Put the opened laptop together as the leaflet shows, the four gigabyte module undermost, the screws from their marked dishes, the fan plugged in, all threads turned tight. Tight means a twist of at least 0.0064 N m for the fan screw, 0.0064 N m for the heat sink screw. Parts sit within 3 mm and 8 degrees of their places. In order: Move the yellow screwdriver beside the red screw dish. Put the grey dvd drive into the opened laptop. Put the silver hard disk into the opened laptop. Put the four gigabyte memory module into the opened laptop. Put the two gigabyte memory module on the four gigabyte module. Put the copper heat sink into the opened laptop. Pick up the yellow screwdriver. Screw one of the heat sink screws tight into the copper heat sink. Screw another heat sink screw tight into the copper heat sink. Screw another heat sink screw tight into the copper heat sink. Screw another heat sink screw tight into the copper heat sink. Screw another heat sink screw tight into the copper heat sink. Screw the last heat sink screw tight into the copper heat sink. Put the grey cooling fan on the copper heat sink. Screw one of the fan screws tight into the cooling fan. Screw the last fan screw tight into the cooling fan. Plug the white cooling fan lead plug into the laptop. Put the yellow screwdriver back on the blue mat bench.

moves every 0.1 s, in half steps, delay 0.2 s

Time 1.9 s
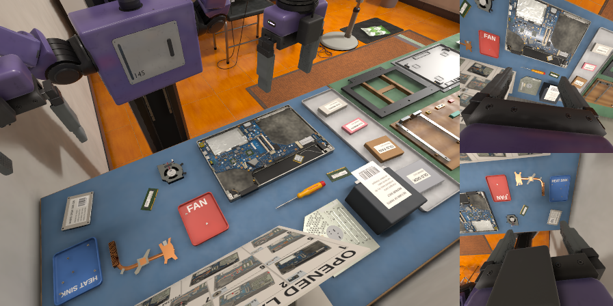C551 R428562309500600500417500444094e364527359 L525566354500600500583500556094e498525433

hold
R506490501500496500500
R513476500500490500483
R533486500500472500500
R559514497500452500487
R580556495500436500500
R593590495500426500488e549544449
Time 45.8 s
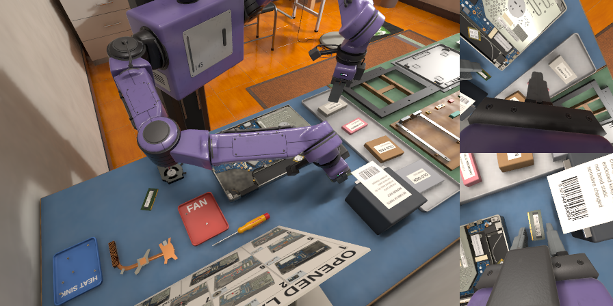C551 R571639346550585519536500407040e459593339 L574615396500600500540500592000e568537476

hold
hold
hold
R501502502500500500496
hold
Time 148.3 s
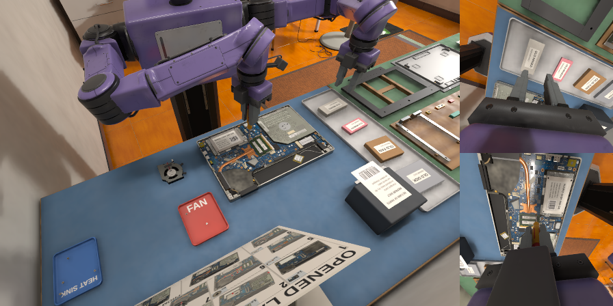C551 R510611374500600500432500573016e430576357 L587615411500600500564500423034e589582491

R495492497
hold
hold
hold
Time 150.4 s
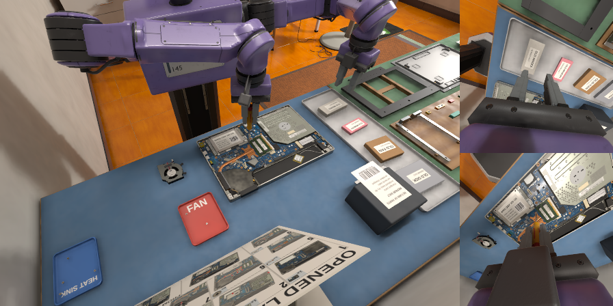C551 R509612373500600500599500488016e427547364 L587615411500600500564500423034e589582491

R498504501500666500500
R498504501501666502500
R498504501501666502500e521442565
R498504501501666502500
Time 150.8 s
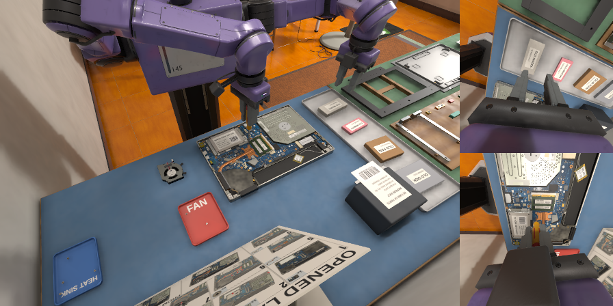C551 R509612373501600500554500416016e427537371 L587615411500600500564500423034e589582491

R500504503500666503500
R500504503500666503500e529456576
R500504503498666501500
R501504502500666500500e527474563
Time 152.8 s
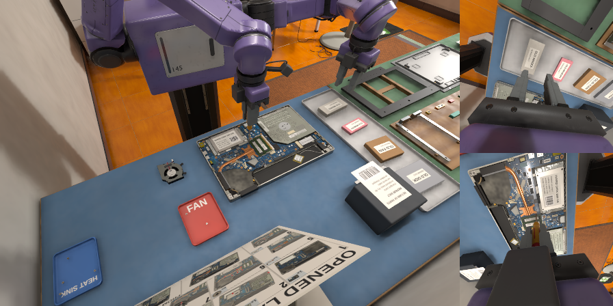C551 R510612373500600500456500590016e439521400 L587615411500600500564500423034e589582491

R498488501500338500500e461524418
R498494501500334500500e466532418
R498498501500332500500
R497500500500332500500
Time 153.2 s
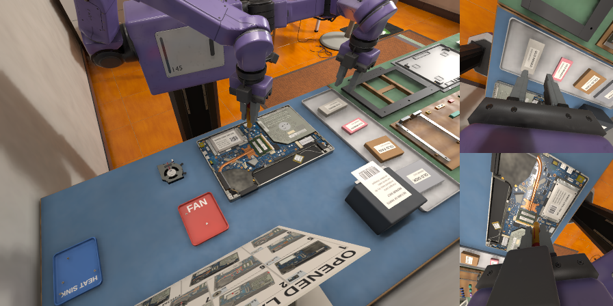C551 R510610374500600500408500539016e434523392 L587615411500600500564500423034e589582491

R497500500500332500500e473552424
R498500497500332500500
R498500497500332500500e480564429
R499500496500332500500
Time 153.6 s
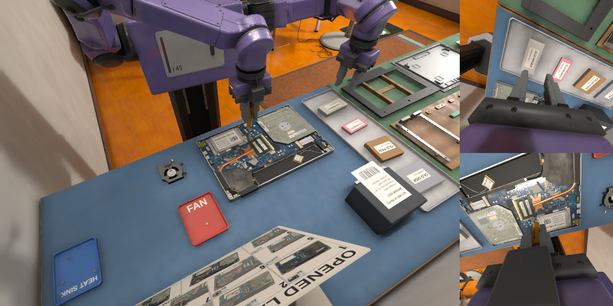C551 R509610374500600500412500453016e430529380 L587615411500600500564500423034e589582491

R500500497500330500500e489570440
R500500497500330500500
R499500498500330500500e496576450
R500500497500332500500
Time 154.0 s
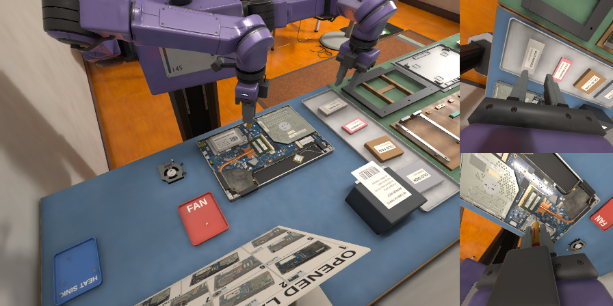C551 R509610373500600500482500402016e427538370 L587615411500600500564500423034e589582491

R500500497500332500500e502578460
R502500499500332500500
R502500499500332500500e506578469
R502500499500330500500
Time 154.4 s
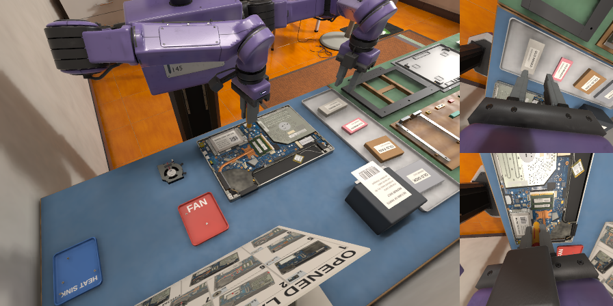C551 R509610373500600501565500424016e426550362 L587615411500600500564500423034e589582491

R502500499500330500500e511582479
R503500500500330500500
R503500500500332500500e514580489
R501500502500332500500
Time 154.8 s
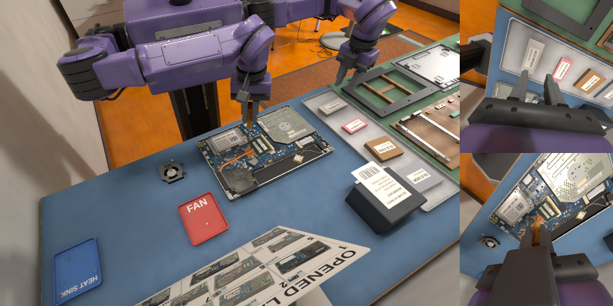C551 R509610373500600500600500504016e427561358 L587615411500600500564500423034e589582491

R501500502500332500500e515578496
R501500502500330500500
R501500502500330500500
R501504502500330500500e510544503
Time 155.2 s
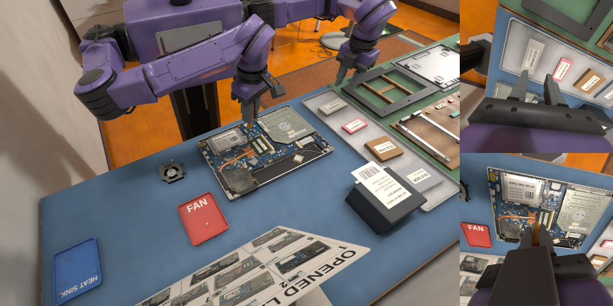C551 R510610373500600500559500580016e430573357 L587615411500600500564500423034e589582491

R500508503500340500500e500526500
R498512501500380500500e497516500
R498514501500438500500e493506498
R500512500500520500500e493486498
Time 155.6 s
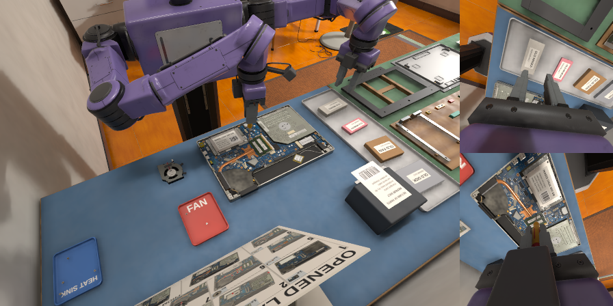C551 R510610373500600500476500597016e432581357 L587615411500600500564500423034e589582492

R500508500500588500500e486464496
R500504497500636500500e485440497
R500504497500658500500
R499504498500666500500e481426502
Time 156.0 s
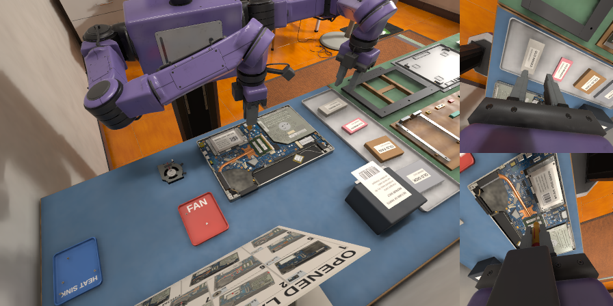C551 R510612373500600500483500598016e431580357 L587615411500600500564500423034e589582491

R499504498500670500500
R498504497500670500500e485428510
R498504497500672500500
R496504498500672500500e491428517
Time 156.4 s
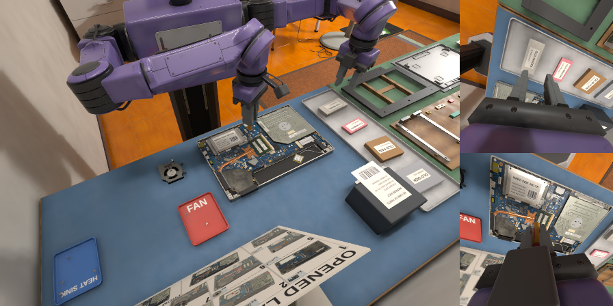C551 R510612373500600500564500577016e428569357 L587615411500600500564500423034e589582491

R497504500500672500500
R497504500500670500500e495428527
R497504500500670500500
R498504501501670502500e503428536
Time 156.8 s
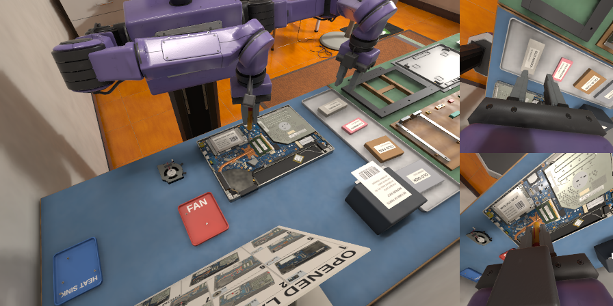C551 R509612373500600500600500498016e426557359 L587615411500600500564500423034e589582491

R498504501500670503500
R498504501501670502500e509432544
R498504501501670502500
R498504501500670500500e512436554
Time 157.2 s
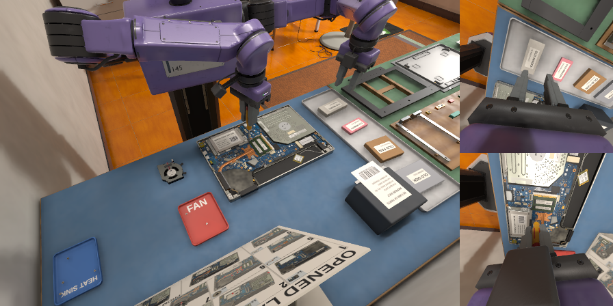C551 R509612373500600500561500421016e426546365 L587615411500600500564500423034e589582491

R500504503498670501500
R500504503500670503500e521442565
R500504503501670502500
R501504502500670500500e524454565
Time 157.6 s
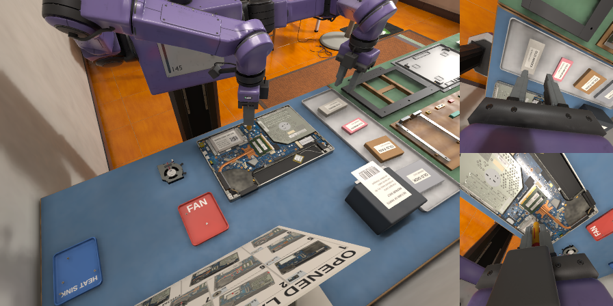C551 R509612373501600500476500403016e428535373 L587615411500600500564500423034e589582491

R501504502500670500500
R501504502500670500500e529464569
R501504502500670500500
R502504499500670500500e525478557
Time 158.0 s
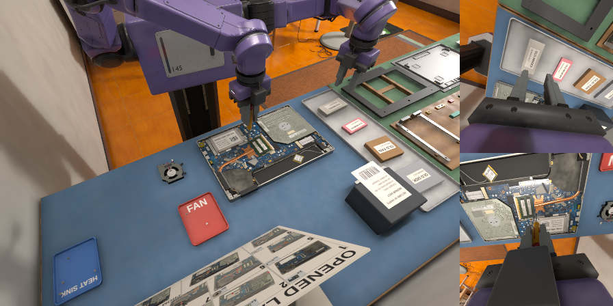C551 R509612374500600500409501458016e431527383 L587615411500600500564500423034e589582491

R502504499500670500500e519486541
R502504499500670500500
R502504499500662500500e525488551
R500504500500620500500
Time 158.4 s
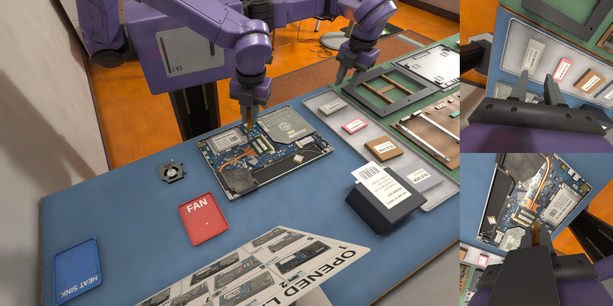C551 R510612374500600500411500545016e435523392 L587615411500600500564500423034e589582491

R500504500498572501500
hold
R500504500
hold
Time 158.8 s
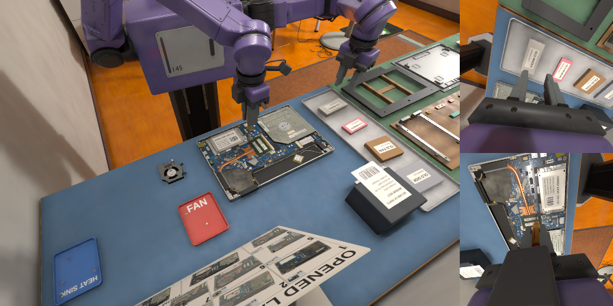C551 R510612373500600500454500589016e438521399 L587615411500600500564500423034e589582491

hold
hold
hold
hold
hold
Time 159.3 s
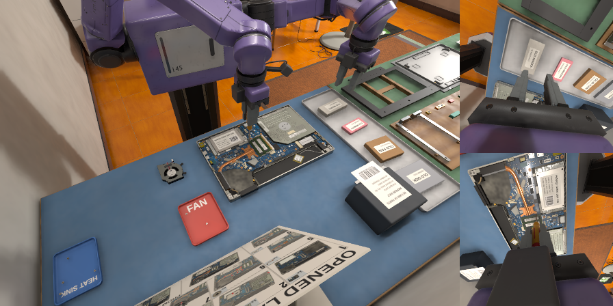C551 R510612373500600500456500590016e438521400 L587615411500600500564500423034e589582491

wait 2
R498494501500450500500
R498486501500400500500
R498484501500356500500e464516432
R498488501500338500500e464524419
R498494501500334500500e466534415
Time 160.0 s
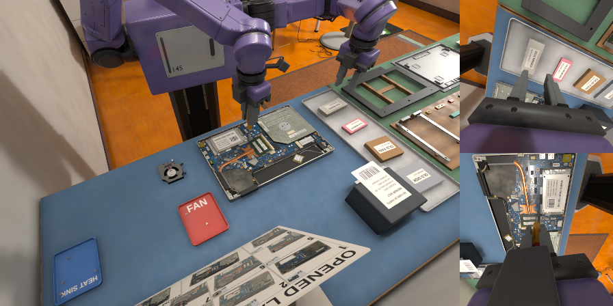C551 R510611374500600500433500574016e437521398 L587615411500600500564500423034e589582491

R499498498500332500500
R499500498500332500500
R499500498500332500500e475552423
R497500500500332500500
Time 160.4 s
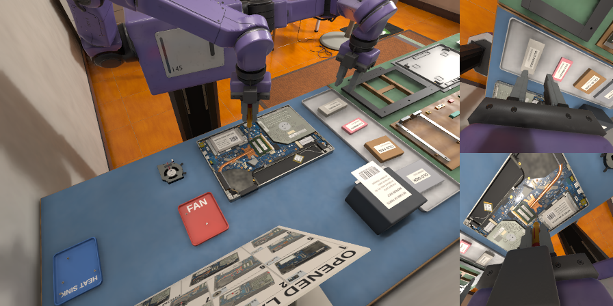C551 R510610374500600500400500496016e432525385 L587615411500600500564500423034e589582491

R498500497500332500500e480564429
R498500497500332500500
R499500496500330500500e489570440
R500498497500330500500
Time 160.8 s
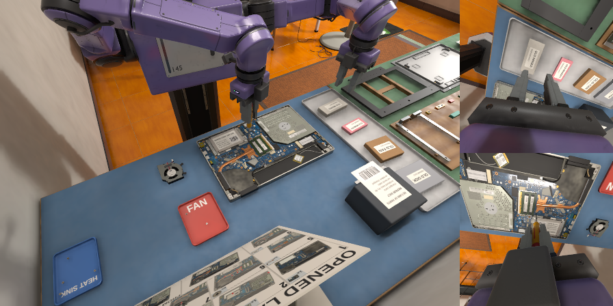C551 R509610374500600500441500419016e428533374 L587615411500600500564500423034e589582491

R499500498500330500500e496574450
R500500497500332500500
R500500497500332500500e502578460
R502500499500332500500
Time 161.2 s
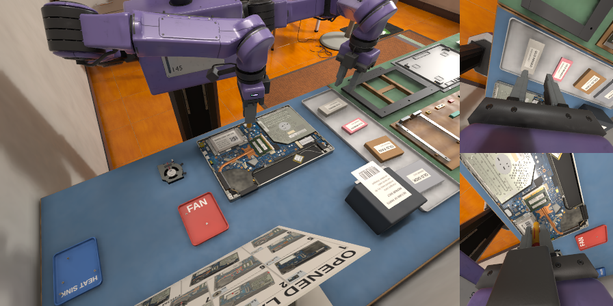C551 R509610373500600501526501404016e426544366 L587615411500600500564500423034e589582491

R502500499500330500500e506580469
R502500499500330500500
R502500499500330500500e512578480
R503500500500332500500
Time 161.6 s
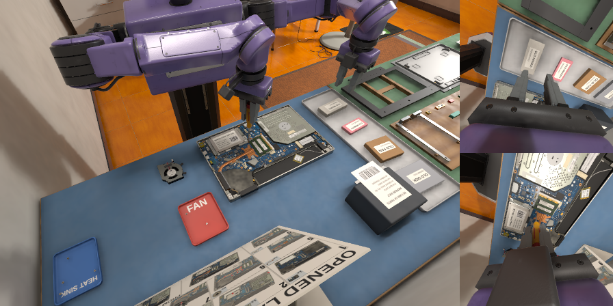C551 R509610373500600501592501460016e427555360 L587615411500600500564500423034e589582491

R503500500500332500500e514580489
R501500502500332500500
R501500502500330500500e518582496
R501500502500330500500
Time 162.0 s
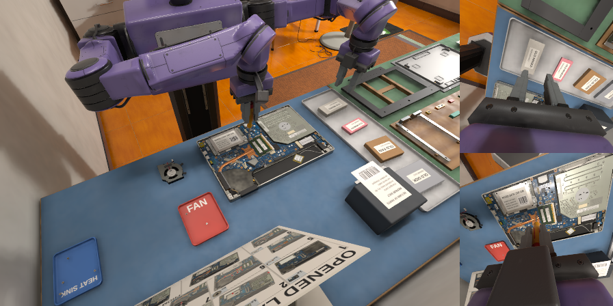C551 R510610373499600500588500547016e428567357 L587615411500600500564500423034e589582491

R501500502502330499500
R501504502502332499500e510546503
R498508501500340500500e500524500
R498512501500380500500e500510500
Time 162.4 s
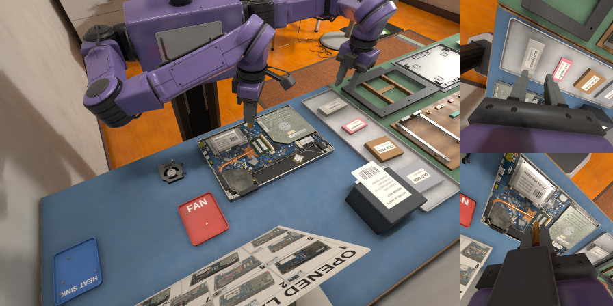C551 R510610373500600500518500598016e431578357 L587615411500600500564500423034e589582491

R498514501500438500500e493504498
R500512500500520500500e492488496
R500508500500588500500e486464496
R499504498500636500500e488440497
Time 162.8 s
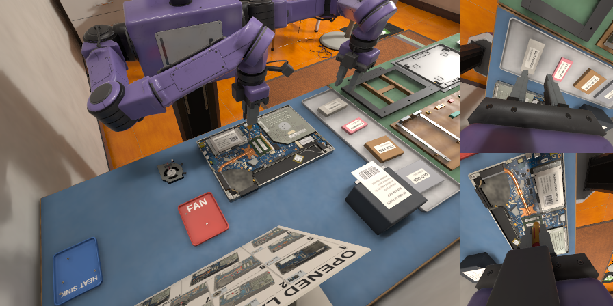C551 R510612373500600500460500592016e432582357 L587615411500600500564500423034e589582491

R499504498500658500500
R499504498500666500500e484426502
R499504498500668500500
R499504498500670500500e487426510
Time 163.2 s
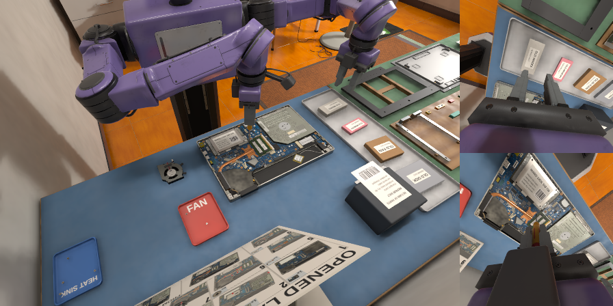C551 R510612373500600500524500597016e429575356 L587615411500600500564500423034e589582491

R499504498500670500500
R499504498500672500500e491428517
R497504500501672502500
R497504500501670502500e495428527
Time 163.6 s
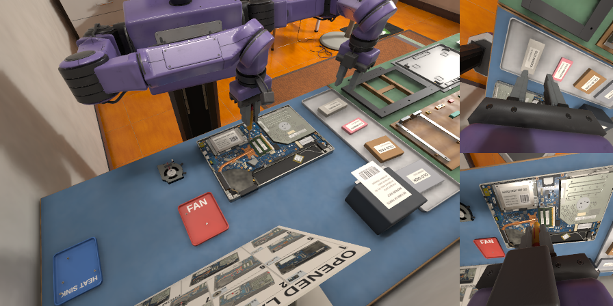C551 R510612373500600500591500542016e427563358 L587615411500600500564500423034e589582491

R497504500501670502500
R498504501500670500500e503428536
R498504501498670501500
R498504501498670501500e507432545
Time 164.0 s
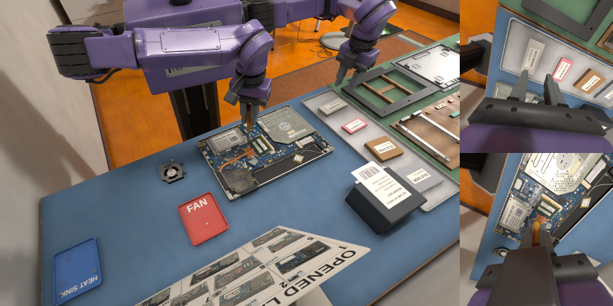C551 R509612373500600500589500455016e426551361 L587615411500600500564500423034e589582491

R498504501501670502500
R498504501501670502500
R498504501500670500500e517436560
R500504503500670500500
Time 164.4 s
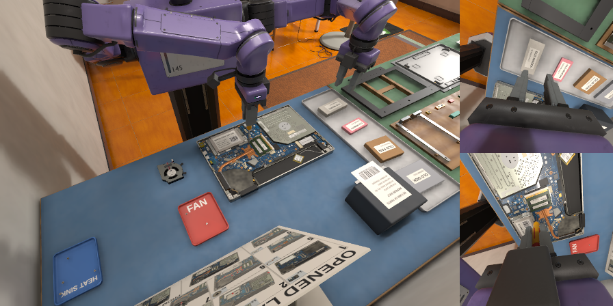C551 R509612373500600500520500402016e427540368 L587615411500600500564500423034e589582491

R500504503498670501500e523444568
R501504502501670502500e525452567
R501504502501670502500e526460566
R501504502500670500500
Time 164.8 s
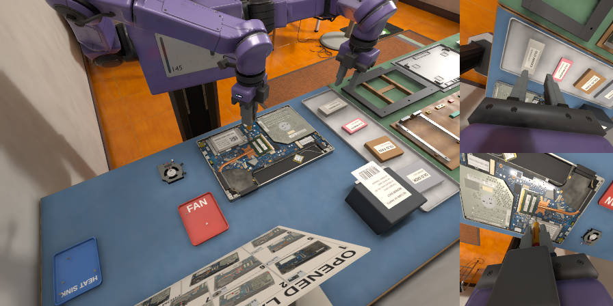C551 R509612374501600500436500423016e429531378 L587615411500600500564500423034e589582491

R501504502500670500500e531466575
R501504502498670501500e527476563
R502504499498670501500e521486542
R502504499500670500500
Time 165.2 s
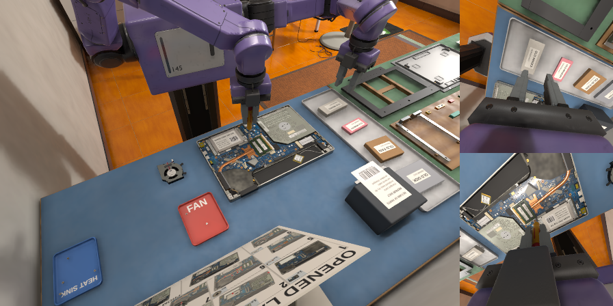C551 R509612374501600500400501502016e433524388 L587615411500600500564500423034e589582491

R502504499500662500500e524488550
R500504500500620500500
R500504500498572501500
hold
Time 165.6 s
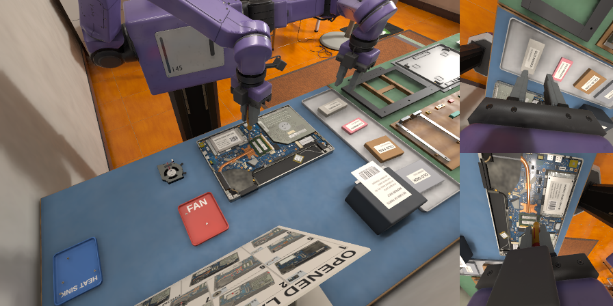C551 R510612373500600500438500578016e437522396 L587615411500600500564500423034e589582491

hold
R500504500500502500500
hold
R500504500
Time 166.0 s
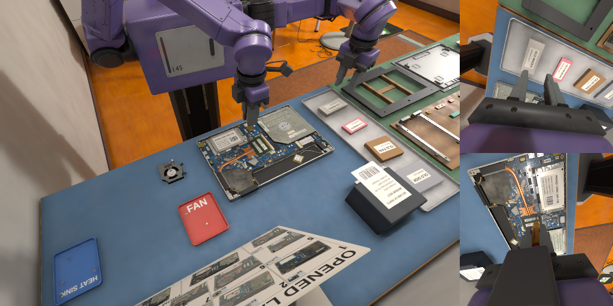C551 R510612373500600500456500590016e438521399 L587615411500600500564500423034e589582491

hold
R500502500500490500500
R498494501500448500500
R498486501500400500500
